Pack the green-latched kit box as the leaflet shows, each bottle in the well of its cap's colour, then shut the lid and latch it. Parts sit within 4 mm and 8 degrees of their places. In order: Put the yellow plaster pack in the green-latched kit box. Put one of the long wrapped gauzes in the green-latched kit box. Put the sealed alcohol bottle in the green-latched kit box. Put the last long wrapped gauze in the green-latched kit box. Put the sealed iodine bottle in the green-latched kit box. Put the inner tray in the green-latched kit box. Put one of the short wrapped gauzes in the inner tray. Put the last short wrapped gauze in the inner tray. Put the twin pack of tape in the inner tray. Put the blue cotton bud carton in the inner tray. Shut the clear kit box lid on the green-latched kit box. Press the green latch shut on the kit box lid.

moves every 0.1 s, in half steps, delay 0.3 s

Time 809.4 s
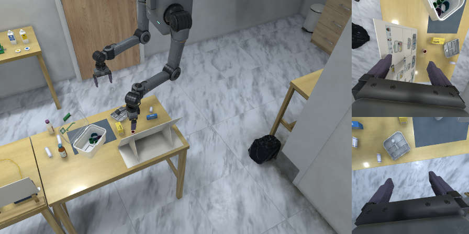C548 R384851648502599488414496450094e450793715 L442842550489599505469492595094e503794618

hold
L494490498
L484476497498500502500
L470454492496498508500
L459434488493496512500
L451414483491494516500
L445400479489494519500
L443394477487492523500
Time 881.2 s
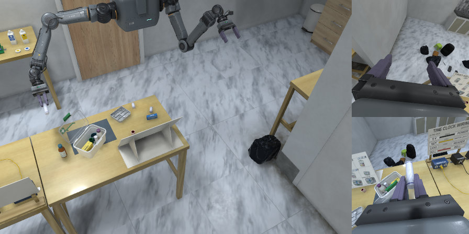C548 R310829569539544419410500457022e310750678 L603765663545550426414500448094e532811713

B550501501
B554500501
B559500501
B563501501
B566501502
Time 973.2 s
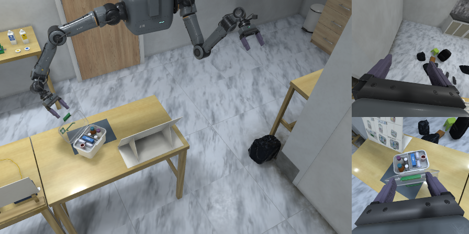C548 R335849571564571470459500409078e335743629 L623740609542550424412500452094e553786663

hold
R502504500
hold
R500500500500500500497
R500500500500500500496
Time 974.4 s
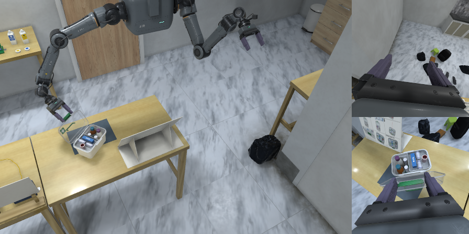C548 R338854570564571470459499409071e336746628 L623740609542550424412500452094e553786663

hold
R500500500500500500497
hold
hold
hold
R514492491504500504500
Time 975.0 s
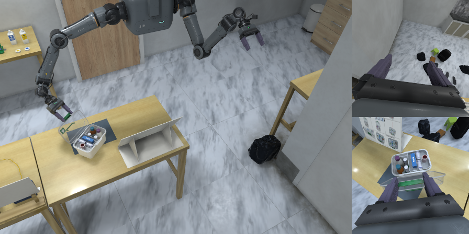C548 R338854570564571470459499409064e336747628 L623740609542550424412500452094e553786663

R531484484505500510500
R549480476507500514500
R561482473509500518500
R572488470511500521500
R578494468511500523500
R578504466511500523500
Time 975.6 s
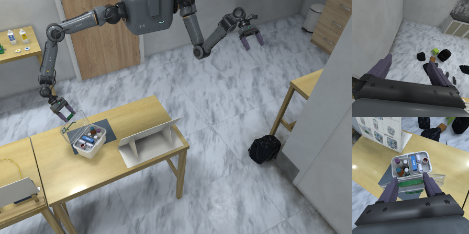C548 R348851565556579474458500409064e334732627 L623740609542550424412500452094e553786663

R574514466511500523500
R572526468511500523500
R572536468511500523500
R568546469511500523500
R564554471509500520500
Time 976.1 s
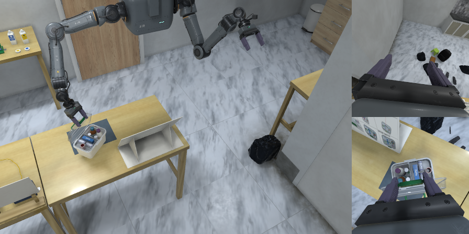C548 R369853556538591483458500409064e337736622 L623740609542550424412500452094e553786663

R557564473509500520500e567564441
R551570477511500521500
R541570482509500520500
R529566487507500518500
R520554491507500514500
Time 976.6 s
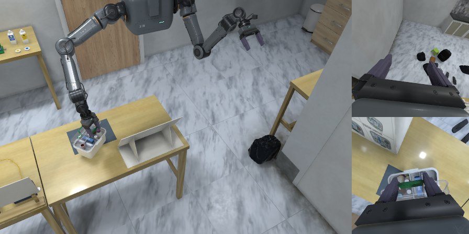C548 R386869548517598493459501409064e354754607 L623739609542550424412500452094e553786663

R512542495505500510500
R508530496502500506500
R506522498502500504500
R504516498
R502512498500500502500
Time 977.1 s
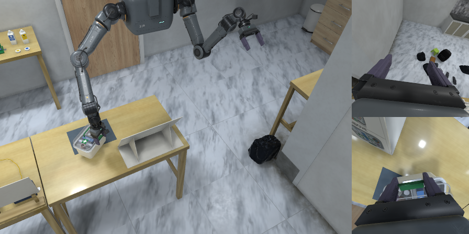C548 R391883546504600498459500409064e371765600 L623740609542550424412500452094e553786663

R502508498500500502500
R502506498
R502504498500500500500
R502504498
R502504498500500500500
